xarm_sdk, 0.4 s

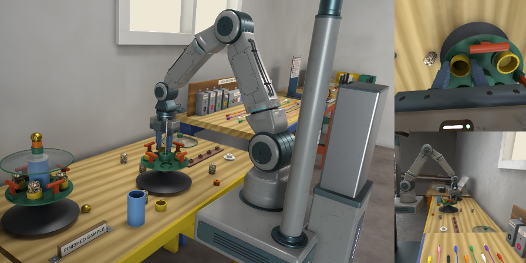R 509 -25 121, 0 1 -100, -100 -5 0, 37. Base. Camera -296 884 570, 56 -78 -29, -80 -60 7
arm.set_servo_cartesian([509.0, -25.1, 120.9, 179.8, 0.5, -87.1])
arm.set_gripper_position(283)
base.move(0.0, 0.0, 0.0)

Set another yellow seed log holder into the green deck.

arm.set_servo_cartesian([509.1, -25.1, 120.8, 180.1, 0.9, -87.1])
arm.set_gripper_position(399)
base.move(0.1, 0.0, 0.0)
